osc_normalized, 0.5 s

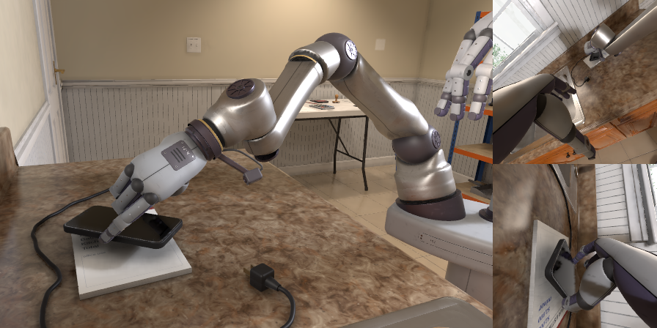R 763 -410 49, 28 -64 -71, 95 32 9, 39, tips 11 8 137, 26 95 139, 6 32 79, -11 28 70. L 463 -27 230, 0 0 -100, -90 43 0, 106, tips 17 12 136, 28 -115 137, 5 -116 138, -18 -116 134. Camera 1052 44 298, -75 -59 -30, -63 78 3

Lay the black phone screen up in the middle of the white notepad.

[0.021, -0.014, -0.018, 0.001, -0.007, -0.002, 0.54, 0.000, 0.000, 0.000, 0.000, 0.000, 0.000, 0.000, 0.000, 0.000, 0.000, 0.000, 0.000, 0.000, 0.000, 0.000, 0.000, 0.000, 0.000, -1.00, 0.000, 0.000, 0.000, 0.000, 0.000, 0.000, 0.000, 0.000, 0.000, 0.000, 0.000, 0.000]
